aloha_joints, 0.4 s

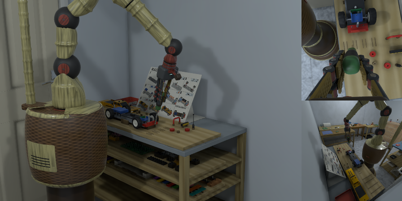R joints 65 3 38 95 17 58 -142, 283 -374 210, 13 31 -94, 91 -41 -1, 28. Torso joints 251. Camera -1469 -1260 697, 85 46 -25, 47 -88 -1
[1.133, 0.057, 0.666, 1.665, 0.300, 1.006, -2.479, 0.21, 0.251]

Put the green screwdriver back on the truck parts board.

[1.144, 0.132, 0.690, 1.620, 0.284, 0.985, -2.590, 0.00, 0.251]
